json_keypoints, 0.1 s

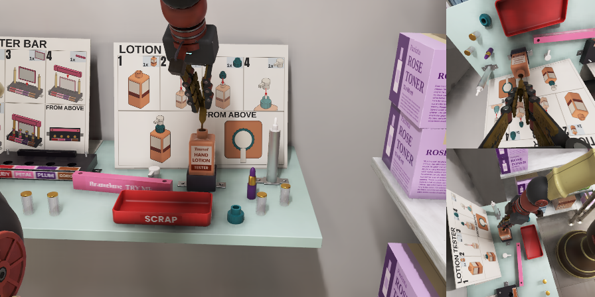R 736 -72 206, 51 -5 -86, 9 100 0, 11. Camera -195 -224 487, 92 10 -38, 12 -99 2
{"arm": {"points": [674.6, -65.8, 309.3, 734.6, -87.0, 206.4, 737.5, -56.6, 206.3]}}

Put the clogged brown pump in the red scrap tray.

{"arm": {"points": [674.6, -65.4, 358.8, 734.8, -81.4, 255.8, 736.7, -61.5, 255.7]}}
